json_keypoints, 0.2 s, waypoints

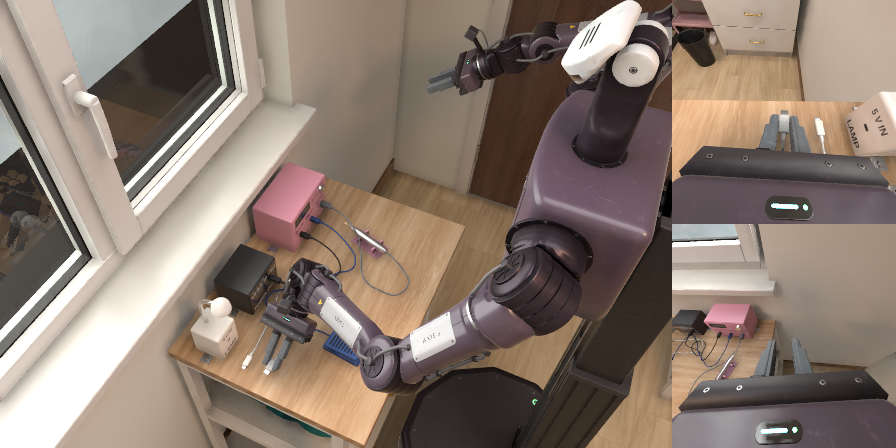R 440 -437 338, 81 13 -57, 16 -99 0, 22. L 526 264 43, 7 76 -65, 100 -9 0, 16. Base. Camera 107 792 1309, 28 -57 -77, -90 -43 -1
{"right": {"points": [343.1, -451.8, 406.8, 437.2, -416.1, 338.2, 443.7, -457.2, 338.3]}, "left": {"points": [517.2, 172.5, 120.9, 543.5, 262.1, 43.4, 507.8, 265.4, 43.4]}, "base": [0.0, 0.0, 0.000]}

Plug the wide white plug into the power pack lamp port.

{"right": {"points": [342.8, -451.8, 406.9, 436.9, -416.1, 338.3, 443.3, -457.3, 338.4]}, "left": {"points": [507.7, 166.7, 136.1, 539.4, 253.4, 58.7, 519.9, 258.1, 58.7]}, "base": [0.1, 0.0, 0.000]}
